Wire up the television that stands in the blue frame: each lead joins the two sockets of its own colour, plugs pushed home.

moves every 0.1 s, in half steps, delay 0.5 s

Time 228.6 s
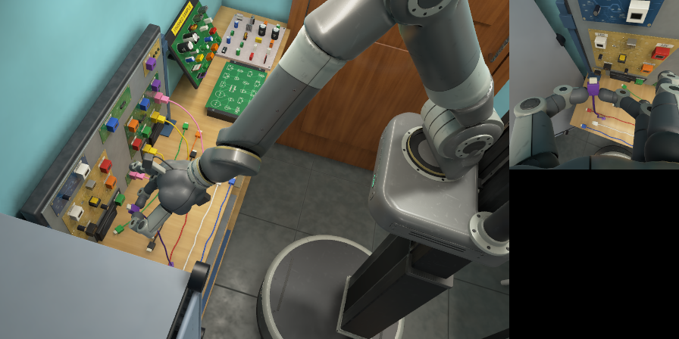C556 R458702353428569489501517599013t500480657i530608670m500516660r470596676e555568372

R495530551487530524500
R497512550502534523500
R497498550514538520500
R499484549523538517500
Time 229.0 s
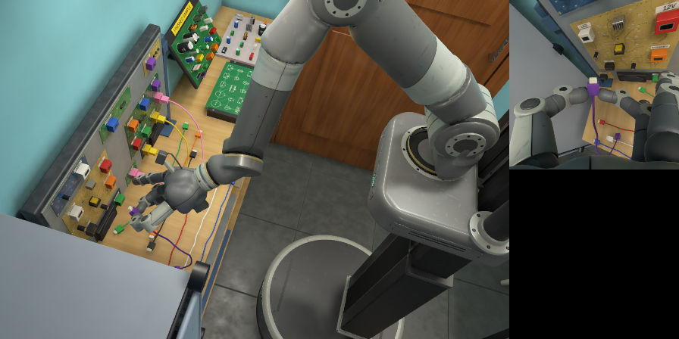C556 R456717359418550474502549587013t500480657i530608670m500516660r470596676e538584389

R499474545531538514500
R499466543538538512500e489510453
R497460544542538510500
R495452544546538509500
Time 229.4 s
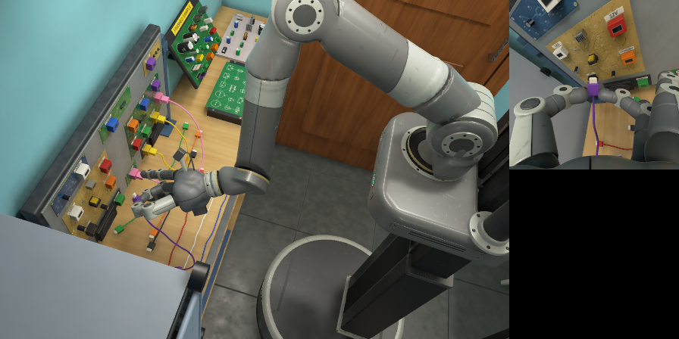C556 R454721369407535487510556582013t500480657i530608670m500516660r470596676e529602399

R491448544548538508500
R484448542545536507500
R476452539539532507500
R472464529528524507500
